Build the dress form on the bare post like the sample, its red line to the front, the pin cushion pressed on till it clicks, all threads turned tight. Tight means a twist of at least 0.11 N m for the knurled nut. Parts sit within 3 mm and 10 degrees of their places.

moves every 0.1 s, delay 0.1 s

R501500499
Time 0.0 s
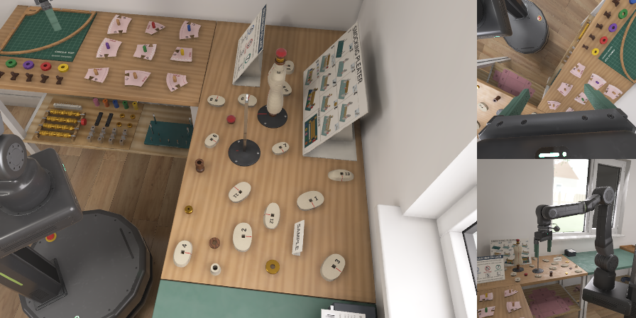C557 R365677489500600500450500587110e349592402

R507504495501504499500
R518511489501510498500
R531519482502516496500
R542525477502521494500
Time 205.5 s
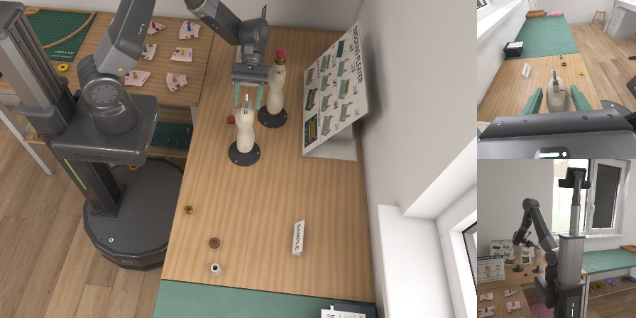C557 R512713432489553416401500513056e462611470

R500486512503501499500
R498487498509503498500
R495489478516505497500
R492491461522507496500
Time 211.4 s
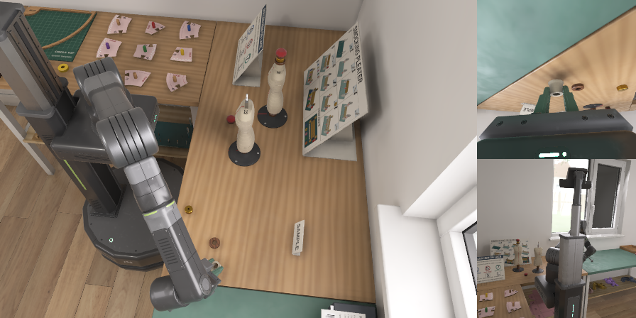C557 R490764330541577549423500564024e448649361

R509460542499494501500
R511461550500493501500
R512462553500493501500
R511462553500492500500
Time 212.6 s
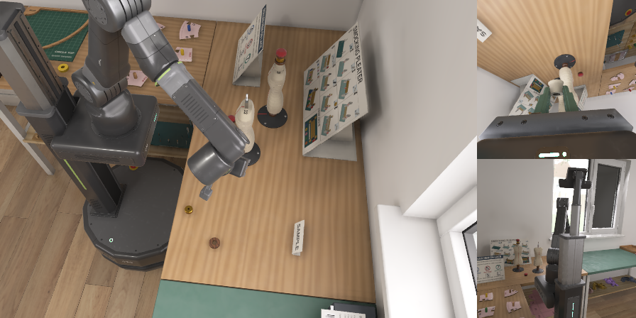C557 R505713392526578557409500541024e445604412

R508467557502495500500
R509470557501495499500
R509474554501496499500
R507478548501497500500
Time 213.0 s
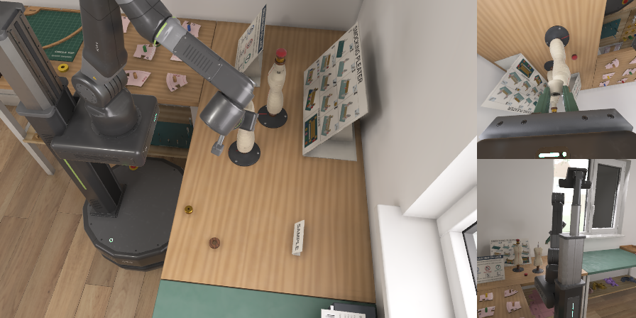C557 R509699416522577560406500534024e437597428

R505483537501497500500
R504488526
R502494513
hold
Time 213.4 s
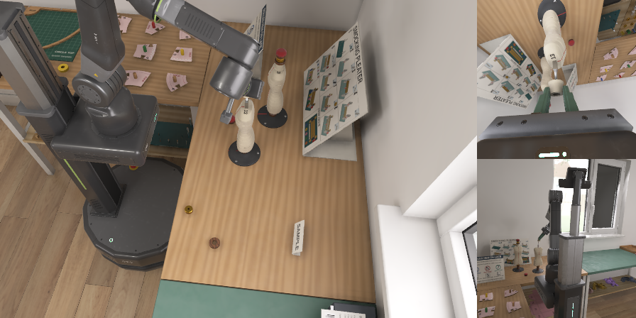C557 R512691433519577561405500530024e432594435

hold
R499500500500499500500
hold
R499501500
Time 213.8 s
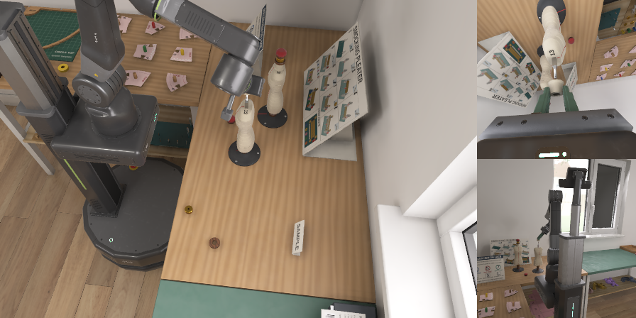C557 R512691434519577562404500530024e432594436

R499504500
R499508500
R499511501
R500513501
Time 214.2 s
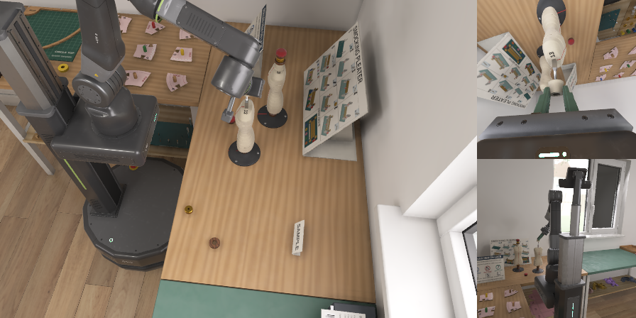C557 R512693434519577562404500529024e433595435

R500515500
R499515500
R499515500
R499516500
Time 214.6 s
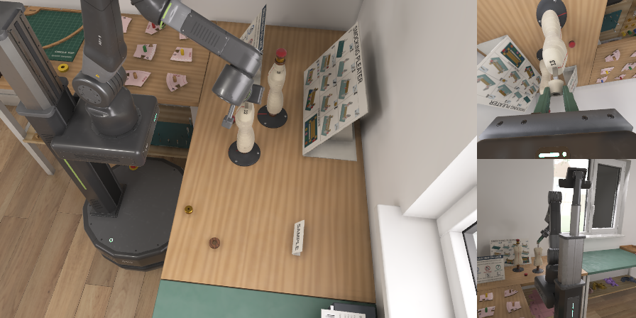C557 R512699434519576562404500529024e437596434

R499516500
R499514501
R499510501
R499506501
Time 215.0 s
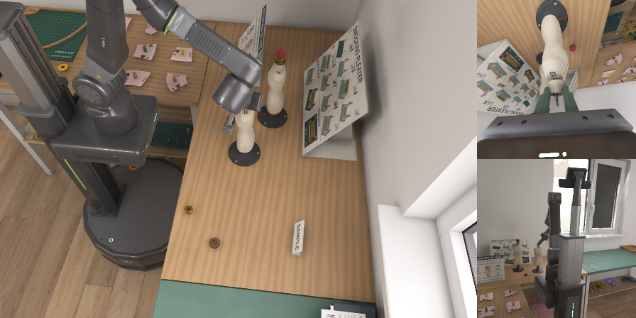C557 R512706434519577562404500529024e441598432

hold
hold
hold
R500500501500500500514
hold
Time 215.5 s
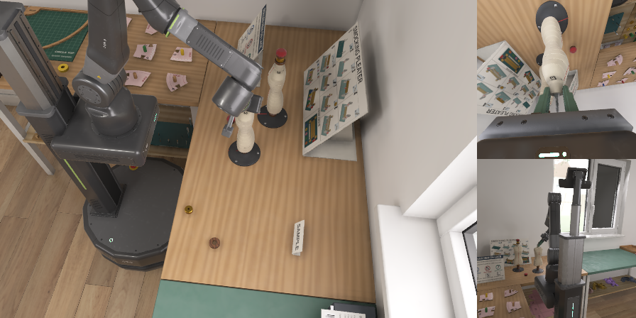C557 R512708434519577561404500529024e442598432

hold
hold
R498494497
R495486490
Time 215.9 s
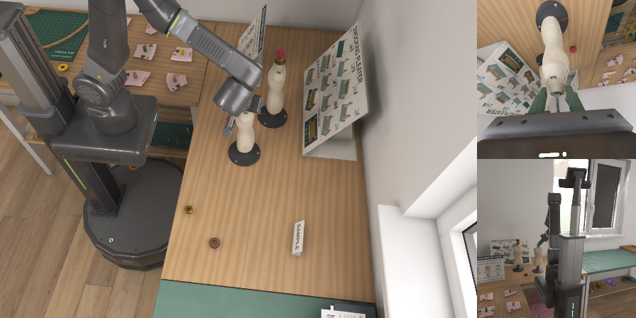C557 R512708434519577562404500529038e442598432

R493487483500501499500
R493497480500502500500
R493510475500503500500
R492522468499504500500
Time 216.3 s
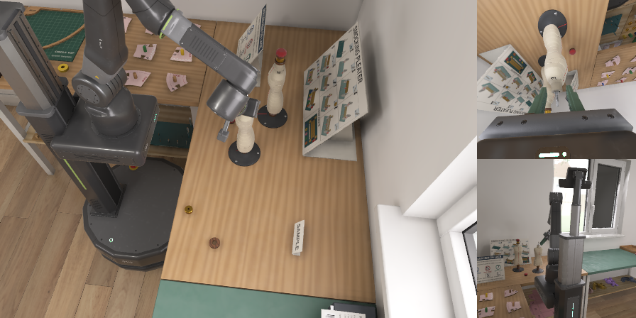C557 R510705426520576561405500531038e439597430

R490531461499505500516
R489535456500505500500
R488536453500505500500
R487536451499506500500
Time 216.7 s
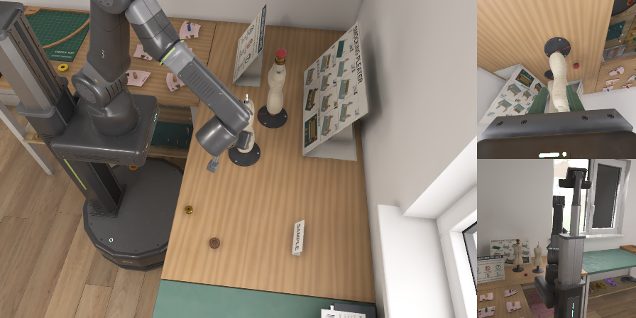C557 R505719408525576560408500538038e446602419

R486535451499506500500
R485535452500505500500
R485535453500506500500
R485536453499507500500
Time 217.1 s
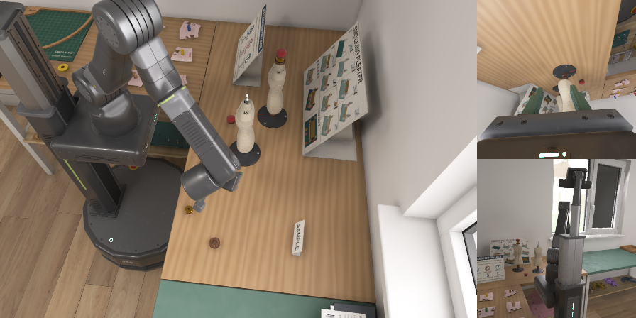C557 R499735387529576558411500546054e451612401

R484536453499507500500
R484535453499507500500
R484533454499508500500
R485531455500509500500
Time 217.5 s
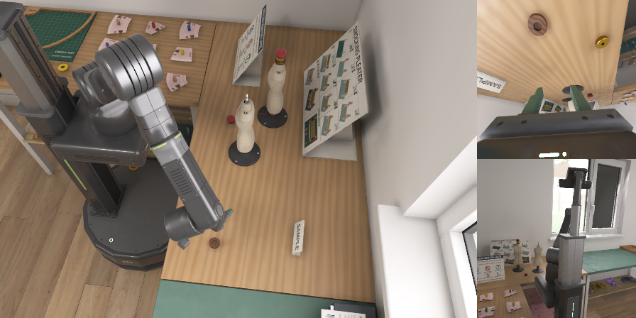C557 R492750365536577554417500555054e452625383

R487528460500508500500
R491524469499506500500
R495520482499504500500
R499519495
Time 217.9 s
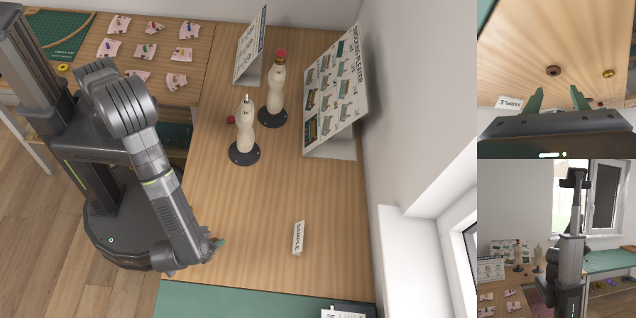C557 R487763349541576550423500564054e449637369

R501514501
R501506502
hold
hold
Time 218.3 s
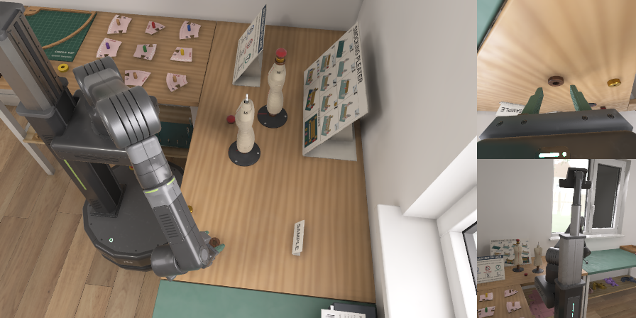C557 R488767349541577549423500564054e450642366

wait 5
R500505501
R500511502
R500511502
R500507502
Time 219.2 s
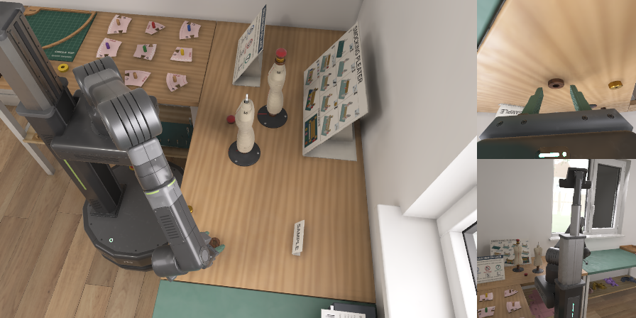C557 R488770349541577549423500564054e451643366

hold
R500500501
R500499501500500500467
hold
hold
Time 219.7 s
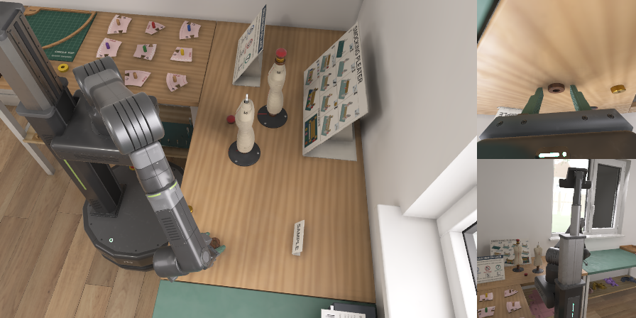C557 R488772349541576549423500564054e451645365

hold
hold
hold
hold
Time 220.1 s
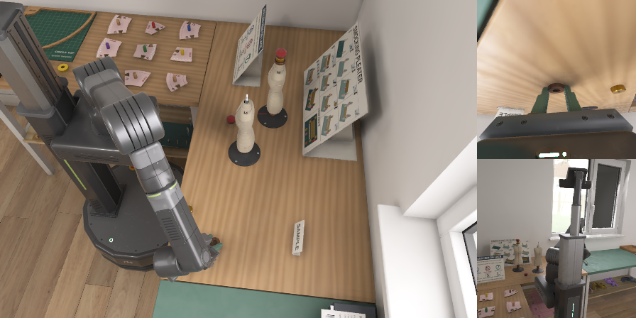C557 R488772349541576549423500564031e451645365

hold
R499486502
R501472505
R504462517500499499500
R508458530501498499500
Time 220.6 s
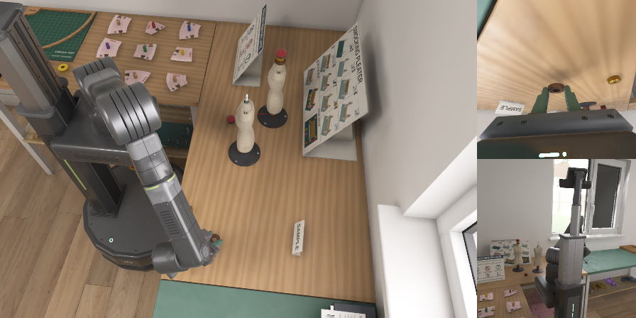C557 R489764351541577549423500564031e450640368

R512457541502497499500
R514457548502495499500
R515458551502494499500
R515459551502493499500
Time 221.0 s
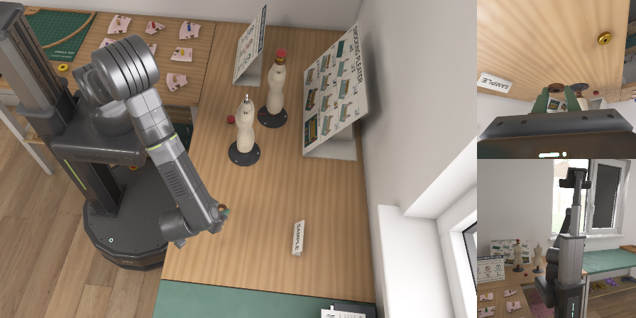C557 R495746369540575553420500560031e450624382

R514458550501491499500
R513456549501489499500
R512455548501488500500
R511454547500489500500
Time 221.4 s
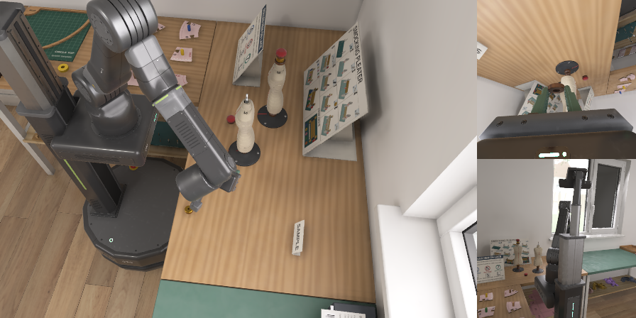C557 R501727391532574559412500548031e449611401

R510453547500491500500
R509452546500492500500
R509453546500493500500
R509456547500494500500
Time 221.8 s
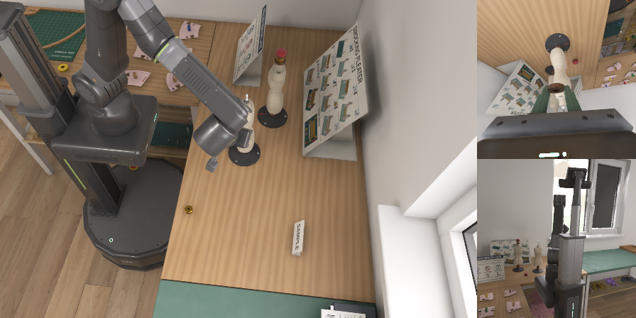C557 R506707411524575562407500536031e442601420

R509463545500495500500
R509472541500497500500
R508486534499499500500
R506498525498500500500
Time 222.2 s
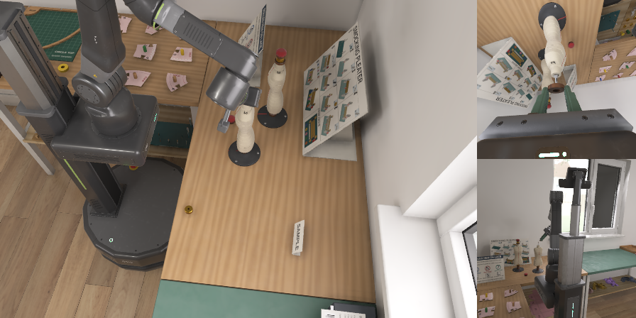C557 R510692429520575563405500530031e434595432

R503502513
hold
R500500500500500500500
hold
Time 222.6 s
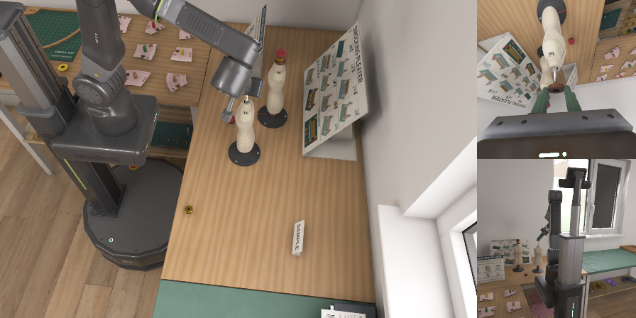C557 R512693434520576561405500530031e433594435

hold
R499502500
R499506500
R499510500
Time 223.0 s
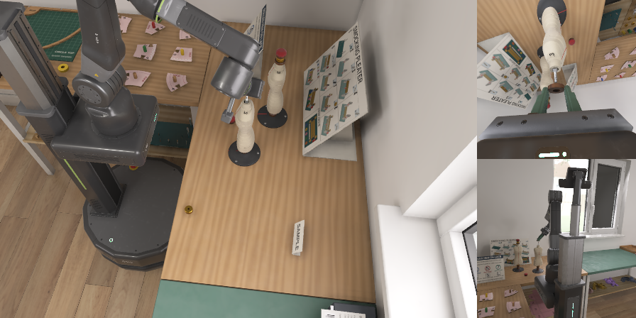C557 R512694434519577561405500530031e433595435

R499512500
R499514500
R499515500
R499514501
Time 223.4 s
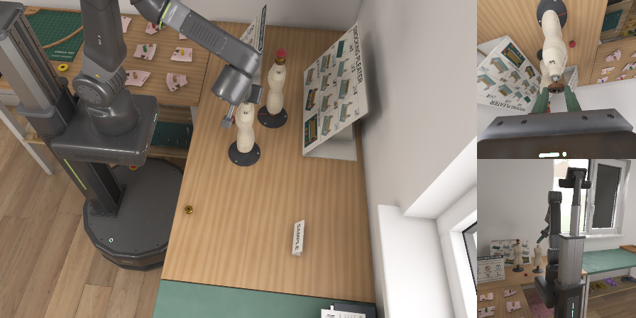C557 R512700434519576562405500530031e436596434

R499512501
R499506500
R499502500
hold
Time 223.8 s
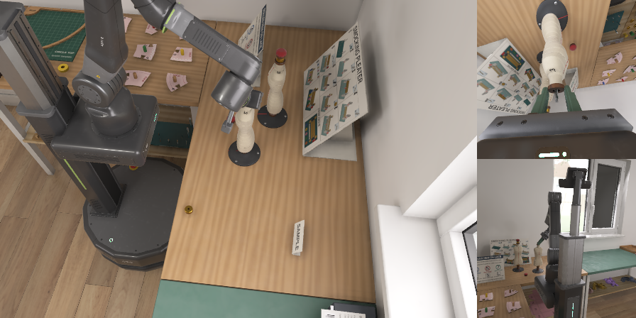C557 R512704434519576561405500530031e439597433

hold
R499499501500500500514
hold
hold
hold
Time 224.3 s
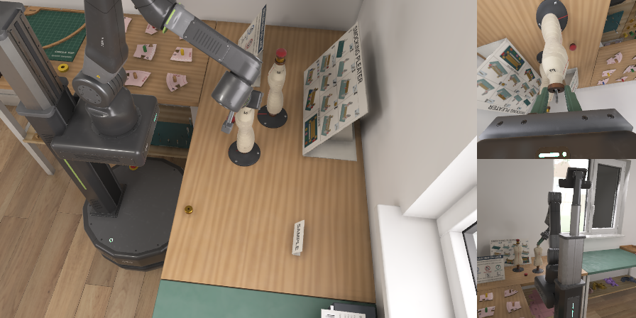C557 R512704434519577561405500530042e439597433

R499498499
R497491493
R495485487
R491492483498499501500
